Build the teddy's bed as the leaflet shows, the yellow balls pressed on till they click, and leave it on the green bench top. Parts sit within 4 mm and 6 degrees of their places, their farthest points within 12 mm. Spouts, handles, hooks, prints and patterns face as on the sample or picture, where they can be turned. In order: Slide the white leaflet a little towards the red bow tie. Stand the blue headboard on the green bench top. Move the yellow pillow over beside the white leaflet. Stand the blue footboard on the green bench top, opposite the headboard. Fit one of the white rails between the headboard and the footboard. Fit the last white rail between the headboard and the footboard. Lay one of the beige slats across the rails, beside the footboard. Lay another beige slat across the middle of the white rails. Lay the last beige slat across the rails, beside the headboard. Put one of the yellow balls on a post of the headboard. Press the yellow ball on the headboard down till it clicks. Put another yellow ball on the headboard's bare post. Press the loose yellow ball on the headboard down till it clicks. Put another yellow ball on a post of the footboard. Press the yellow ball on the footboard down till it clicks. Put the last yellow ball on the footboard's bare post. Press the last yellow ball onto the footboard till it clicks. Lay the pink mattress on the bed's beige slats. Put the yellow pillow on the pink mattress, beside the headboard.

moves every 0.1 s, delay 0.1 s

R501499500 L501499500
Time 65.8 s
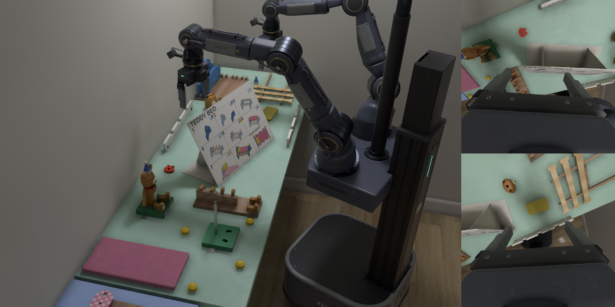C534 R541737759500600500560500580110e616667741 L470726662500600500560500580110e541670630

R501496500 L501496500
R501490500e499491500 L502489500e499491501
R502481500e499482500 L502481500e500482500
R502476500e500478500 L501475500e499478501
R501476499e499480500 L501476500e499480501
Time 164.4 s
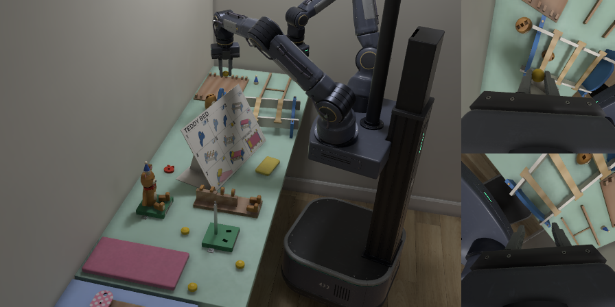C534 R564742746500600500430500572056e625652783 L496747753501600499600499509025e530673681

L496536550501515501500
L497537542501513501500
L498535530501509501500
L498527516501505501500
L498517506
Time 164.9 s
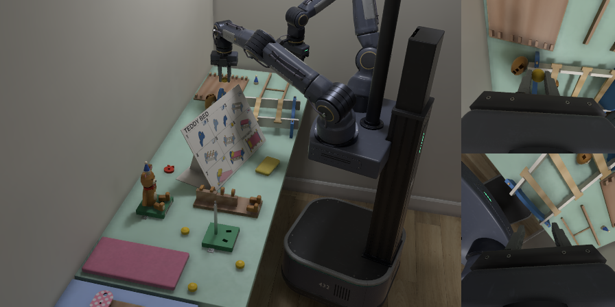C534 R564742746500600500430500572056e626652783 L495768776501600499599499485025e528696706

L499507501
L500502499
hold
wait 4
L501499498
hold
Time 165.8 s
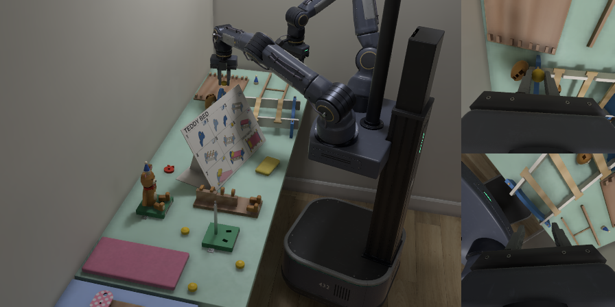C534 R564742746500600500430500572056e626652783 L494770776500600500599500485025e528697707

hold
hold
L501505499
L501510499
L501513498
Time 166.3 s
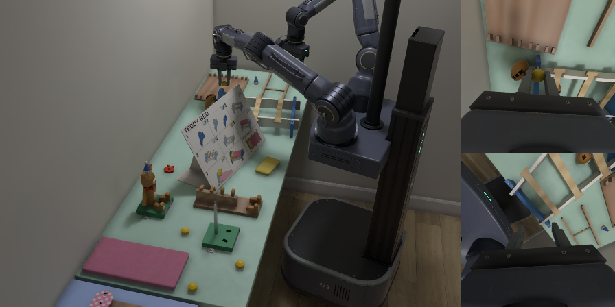C534 R564742746500600500430500572056e626652783 L494771776500600500599500485025e528697706

L501514498
L500512499
L500509499
L500506499
L501503499
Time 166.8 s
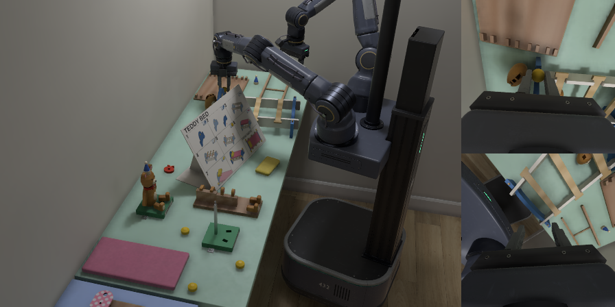C534 R564742746500600500430500572056e626652783 L494777776500600500599500485025e527700707

L501501499
hold
hold
hold
L501499499500500500514
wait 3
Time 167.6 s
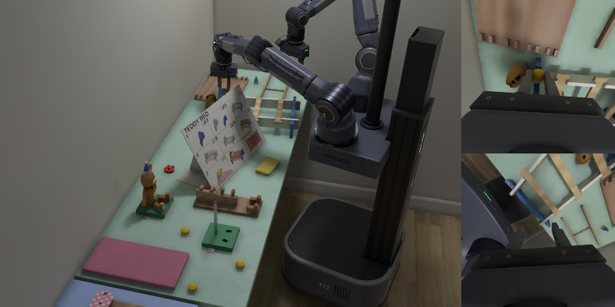C534 R564742746500600500430500572056e626652783 L494779776500600500599500485025e527700707

hold
hold
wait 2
L501494500
L501488500
L501485500
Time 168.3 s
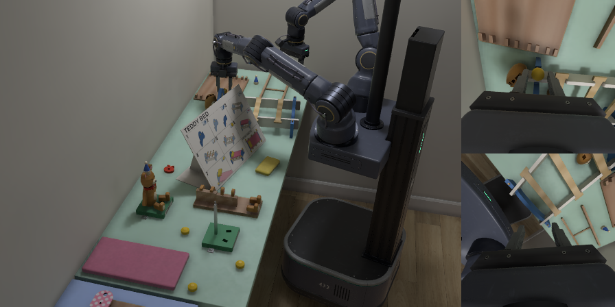C534 R564742746500600500430500572056e626652783 L495776776500600500599500485039e527699707

L500487500
L500492500
hold
L501499499
L501499499500501500461
hold
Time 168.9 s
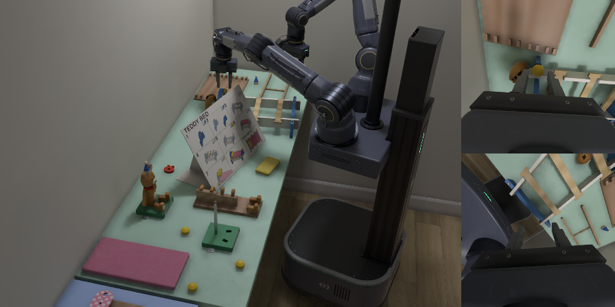C534 R564742746500600500430500572056e626652783 L494773776500600500599500485039e528698707

hold
hold
hold
hold
hold
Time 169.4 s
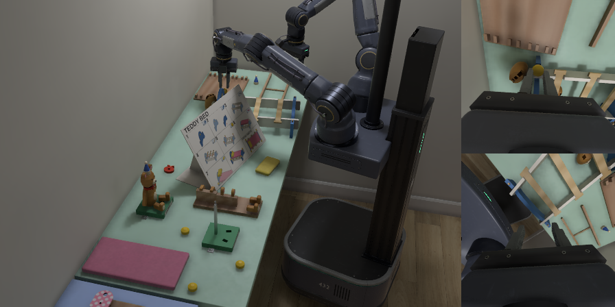C534 R564742746500600500430500572056e626652783 L494773776500600500599500485013e528698707

hold
hold
L501503499
L501506499e497507500
L500508499
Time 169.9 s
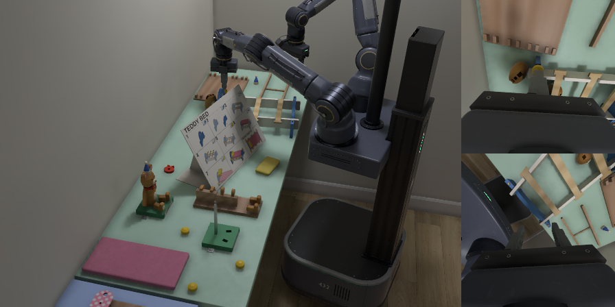C534 R564742746500600500430500572056e626652783 L495774776500600500599500485000e528698707

L500509499
R500500499 L500512499
R500500499 L500516499
L500520499499500500500
L501523499
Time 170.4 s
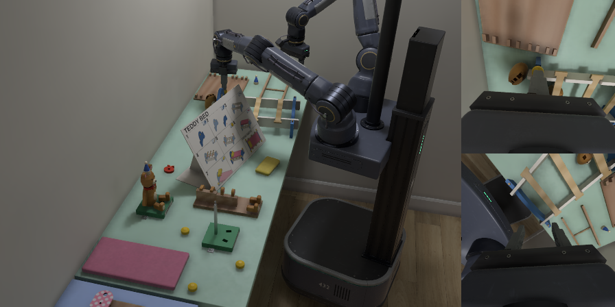C534 R564742745500600500430500572056e625652783 L494775776500600501599500485000e527700707

hold
L501524498
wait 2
L501517498
L501509498
L501497499
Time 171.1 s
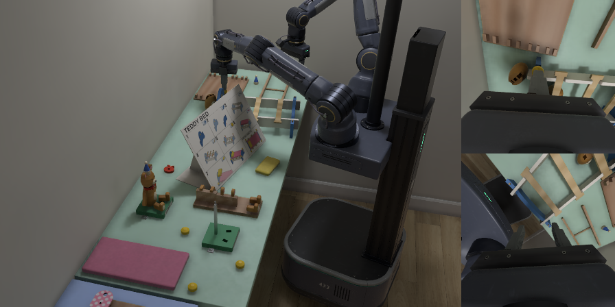C534 R564742745500600500430500572056e625652783 L494775776500600500599500485000e527700707

L500482498500499500500
L498464494503494500500
L497453488505488500500
L494449481507481500500
L491446476509476500500
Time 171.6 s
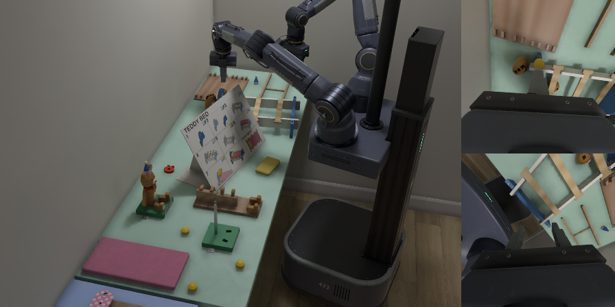C534 R564742746500600500430500572056e626652783 L493760773500600504600500498000e528687698

L488444474510473502500e503463458
L487442473510472503500
L488443473510473503500
L488444473509473504500
L489450476508476505500
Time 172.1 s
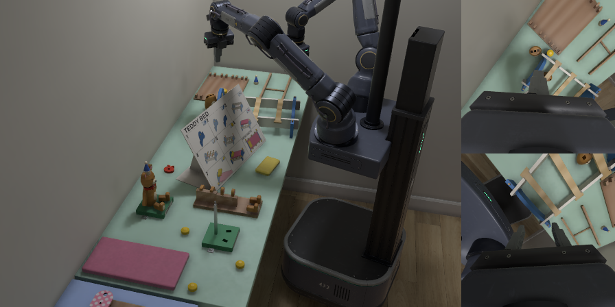C534 R564742746500600500430500572056e625652783 L486729759489597521588500547000e533668677

L490455479507479505500
L494469485504485503500
L497481491502491502500
L499492496501496501500
L500497498
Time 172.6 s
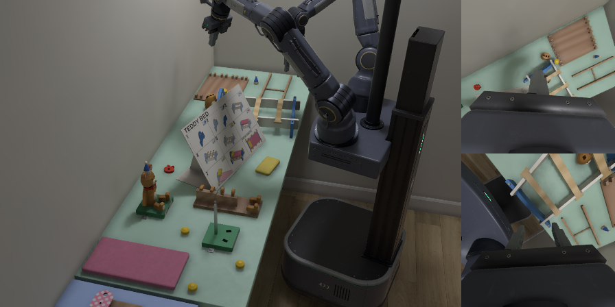C534 R564742746500600500430500572056e625652783 L482711750476594524571500571000e540661671

hold
hold
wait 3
L502500500
hold
hold
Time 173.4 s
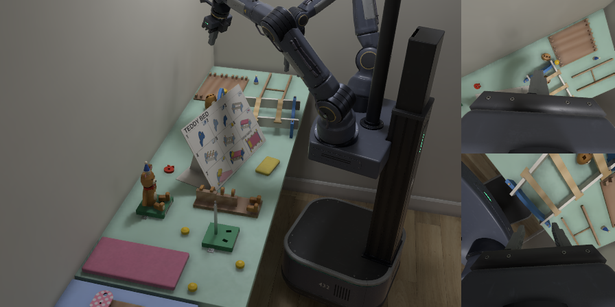C534 R564742746500600500430500572056e625652783 L482711750476594524571500571000e540661671

hold
B500502501
B500507504
B500516509
B500525515
B499533520
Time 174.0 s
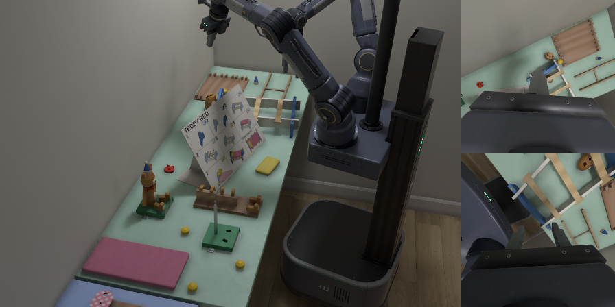C534 R561742741500600500429500571056e623652780 L479711744475594524569500572000e538661667

B499540524
B499546527
B499553532
B498558535
B498563538
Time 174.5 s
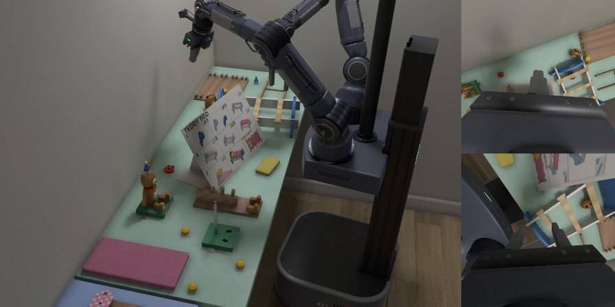C534 R545742712500600500422500563056e604652759 L464711706473594521561500579000e531661638

B498566539
B497569541
B497571542
B497571543
B498569541
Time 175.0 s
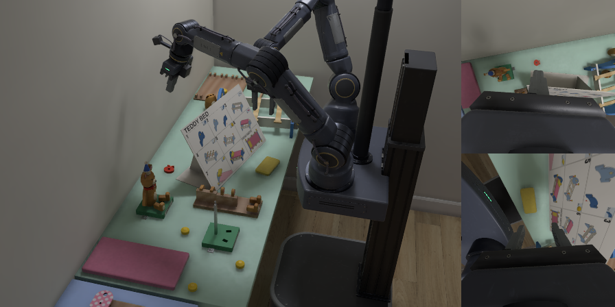C534 R527742660500600500413500549056e575652713 L447711640470594517547500588000e525661581

B498569541
B498564538
B497561537
B498557535
B498553532
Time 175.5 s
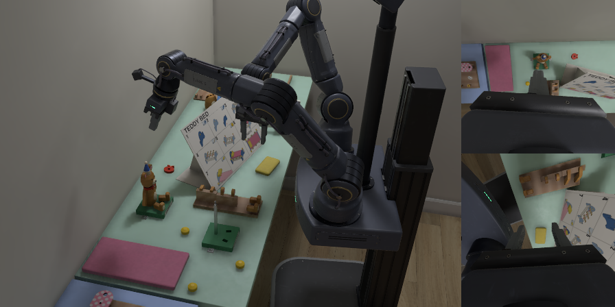C534 R518742618500600500407500537056e561652681 L442711588468594512535500594000e527661544

B499545527
L501499503 B499539523
B500532519
B500524514
B500516509
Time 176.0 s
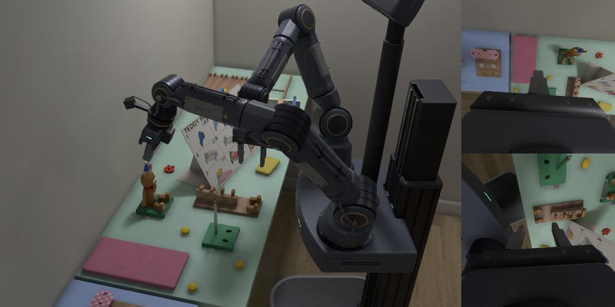C534 R516742587500600500404500528056e551652650 L443711550467594509526500597000e532661510

B500507504
hold
hold
hold
hold
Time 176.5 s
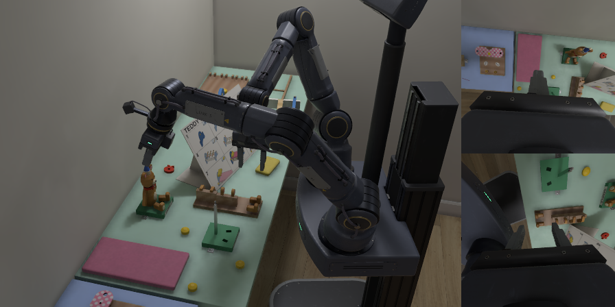C534 R516742585500600500404500527056e550652648 L443711548467594509525500597000e533661508

hold
hold
R500503495
R499507489
R497513478
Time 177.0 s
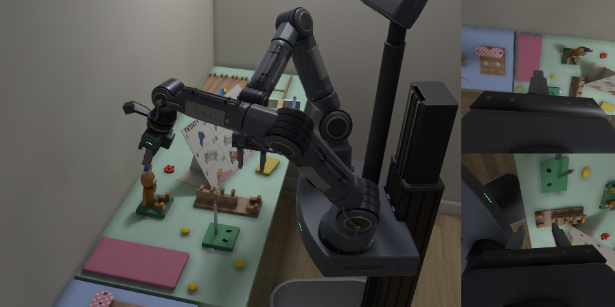C534 R515743582500600500404500527056e548653646 L443711548467594509525500597000e533661508

R495519469
R494526459
R493530454
R493531451
R493531450
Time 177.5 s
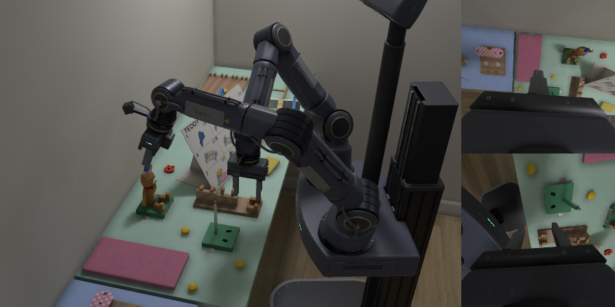C534 R511758560501600501404500527056e528662627 L443711548467594509525500597000e533661508

R492530451
R492531452
R494530461
R496528470
R497522482e491519481
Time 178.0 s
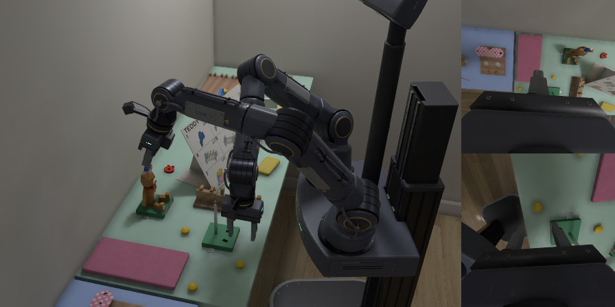C534 R508773539501600501404500527056e520673606 L443711547467594509525500597000e533661508

R499515492e494512492
R500507499499501501500e497505498
hold
hold
hold
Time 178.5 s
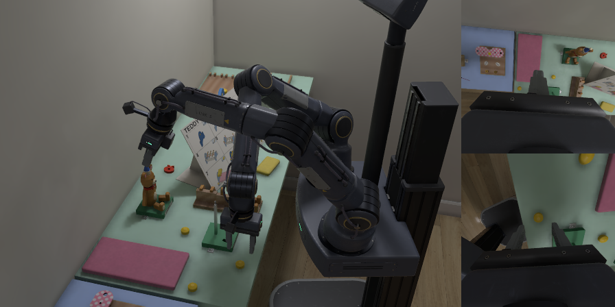C534 R507779535500600500404500528056e517678601 L443711548467594509525500597000e533661508

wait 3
R501499501
hold
hold
R500505501
R500513501
R500520501
R501523501
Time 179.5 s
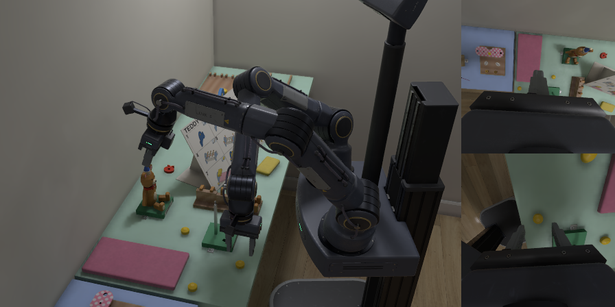C534 R507784536500600500404500528056e516681599 L443711548467594509525500597000e533661508

R501524501
R501523501
R501519500
R500514500
R500508501
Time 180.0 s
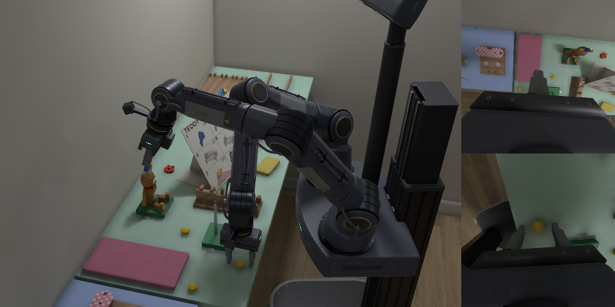C534 R507795536500600500404500528056e514686596 L443711548467594509525500597000e533661508

hold
hold
R501499500500500500460
R501499500500500500460
R501499500500499500460
hold
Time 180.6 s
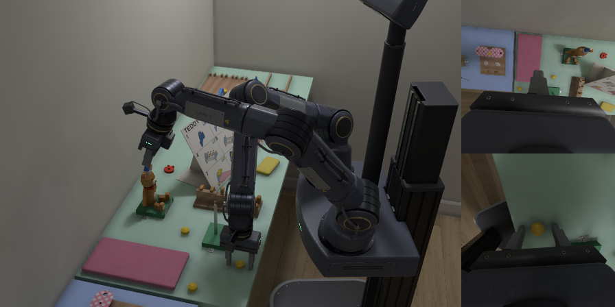C534 R507796536500600500404500528056e514687595 L443711547467594509525500597000e533661508

R501499501500500500460
R501500501500500500462
hold
hold
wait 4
R501493501
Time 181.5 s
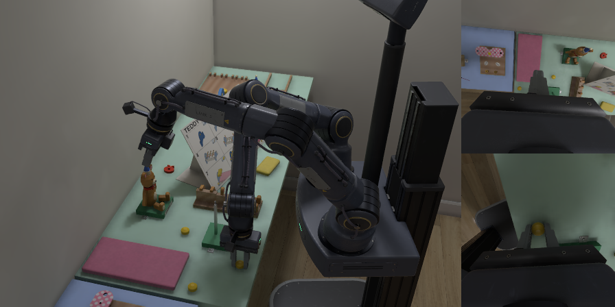C534 R507796536500600500404500527026e514687595 L443711548467594509525500597000e533661508

R501486502
R501478507
R501473515
R501470526
R502471535500501500500
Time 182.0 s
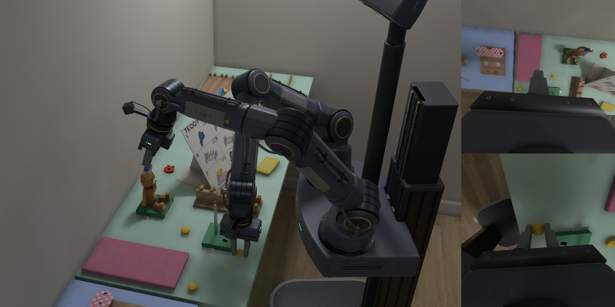C534 R507784542499600500404500527026e516678604 L443711547467594509525500597000e533661508

R502473542e508477542
R502474548e511478546
R502474552e516477548
R503474553501500500500e522478548
R503474556e527479549
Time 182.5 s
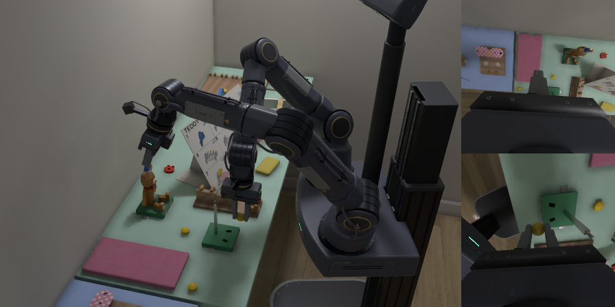C534 R508771565499600500404499528026e522667624 L443711548467594509525500597000e533661508

R502475557e532481548
R500476558
R500476559
R499477558
R498477558501499501500
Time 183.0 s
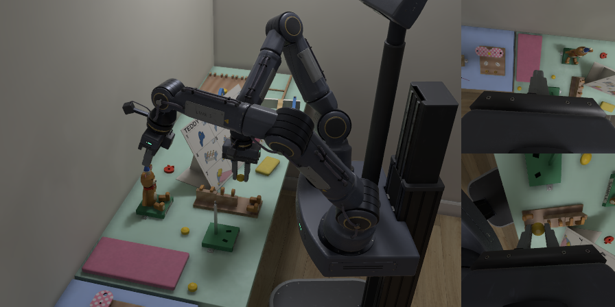C534 R508758597499600500404499528026e542656649 L443711548467594509525500597000e533661508

R497478558
R496478559500499500500
R494479560
R493480559501499499500
R493481559
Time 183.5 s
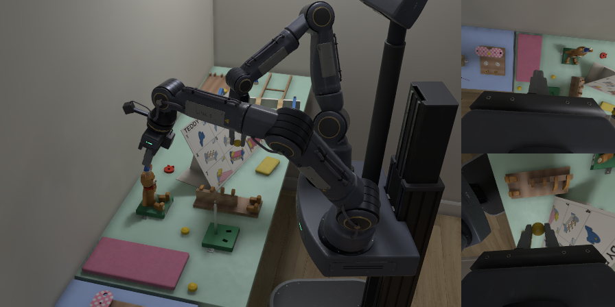C534 R506746629499600500404499527026e568650658 L443711548467594509525500597000e533661508

R492482560501498500500
R491483560500498500500
R491485559500498500500
R490485561501498500500
R489487559501498500500
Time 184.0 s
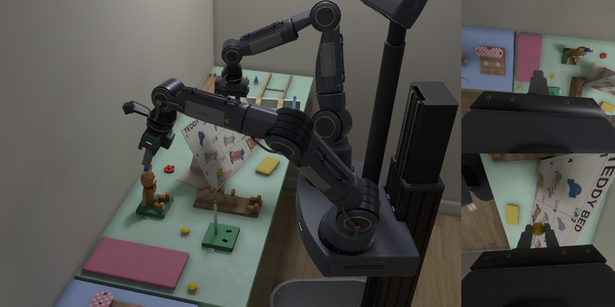C534 R501737662499600499403500524026e574650658 L443711548467594509525500597000e533661508

R488488560500498500500
R488489560500497500500
R487491561501497500500
R487494558501498500500e478518523
R487502558501498500500e476523527
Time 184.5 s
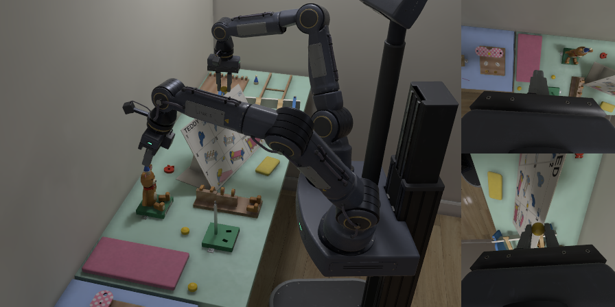C534 R494732695500600499402500519026e566654665 L443711548467594509525500597000e533661508

R488512556501498501500
R489525548500498501500
R491536539500498500500
R492547529
R495554519501499501500
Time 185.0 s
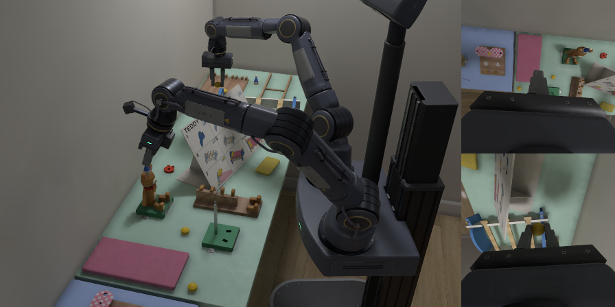C534 R488748723501600499401501516026e552672681 L443711548467594509525500597000e533661508

R497552510
R499547505
R500532501
R500518499
R501507499
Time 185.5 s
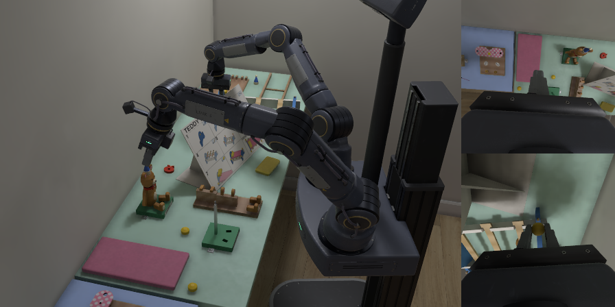C534 R487768726500600499401500515026e548680686 L443711548467594509525500597000e533661508

hold
R501499499
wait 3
R501499498
hold
R501498498
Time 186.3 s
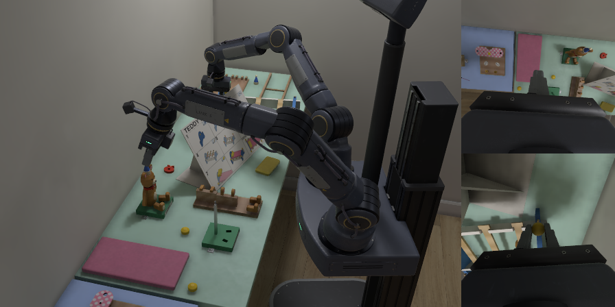C534 R487770726500600499401500515026e548681686 L443711548467594509525500597000e533661508

hold
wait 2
R501504499
R501509499
R501513499
R501513499
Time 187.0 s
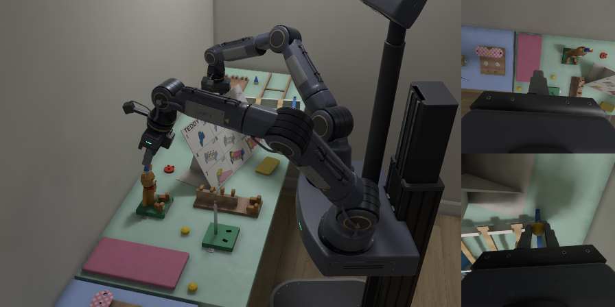C534 R487772726500600500401500515026e547681687 L443711548467594509525500597000e533661508

R501511500501500500500
R501509500
R500506499
R501503499
R501500499
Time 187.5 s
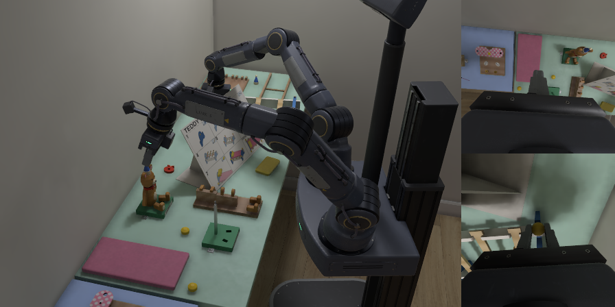C534 R487778726500600500401500515026e546684688 L443711548467594509525500597000e533661508

hold
hold
R501499499500500500513
hold
hold
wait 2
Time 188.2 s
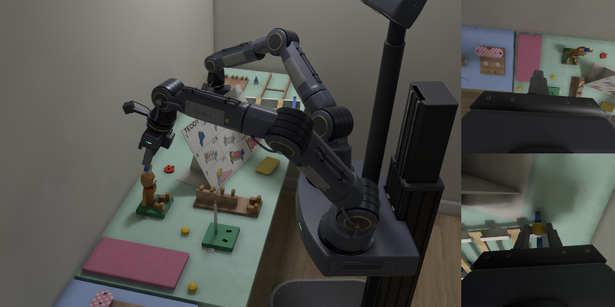C534 R487779726500600500401500515039e546684688 L443711548467594509525500597000e533661508

hold
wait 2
R500493499
R500488499
R501485499
R501487499
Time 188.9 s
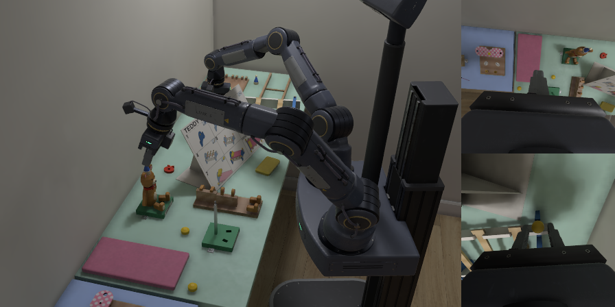C534 R487776726500600500401500515039e546683687 L443711548467594509525500597000e533661508

R501491499
hold
hold
R501499499500500500461
hold
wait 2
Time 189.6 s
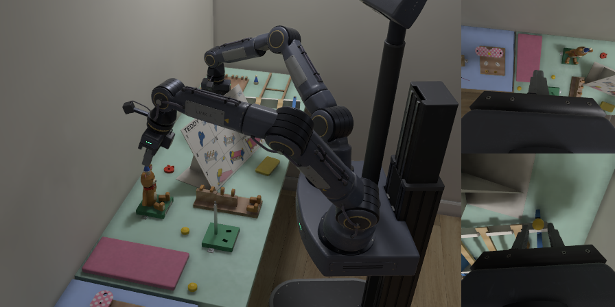C534 R487773726500600500401500515039e547681687 L443711548467594509525500597000e533661508

hold
hold
hold
hold
R501500499
R501503499
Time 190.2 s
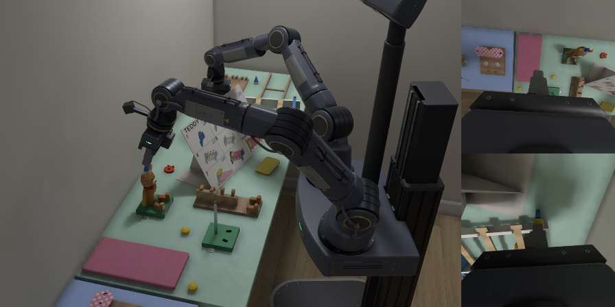C534 R487773726500600500401500515000e547682687 L443711548467594509525500597000e533661508

R501507500
R501510500
R501510499
R501516499
R501520499
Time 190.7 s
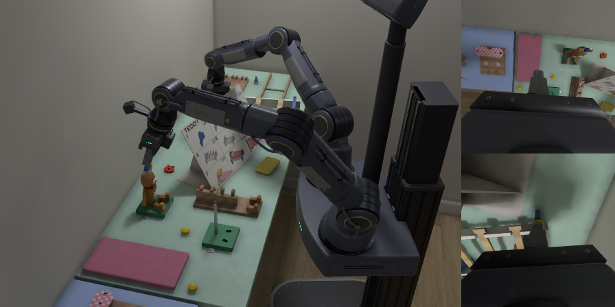C534 R486775726499600501401499515000e546683687 L443711548467594509525500597000e533661508

R502521499
R502521499
hold
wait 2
R503515499
R503507499
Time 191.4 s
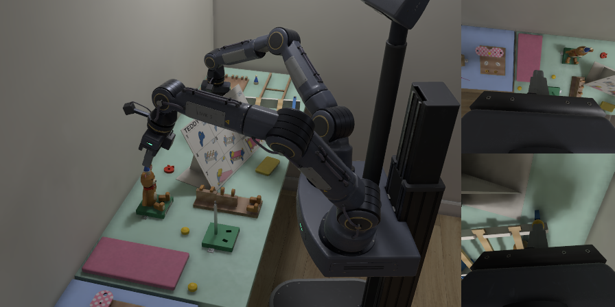C534 R486775726499600501401499515000e546683687 L443711547467594509525500597000e532661508

R502495499
R501481499
R501468498
R502464496
R501464495
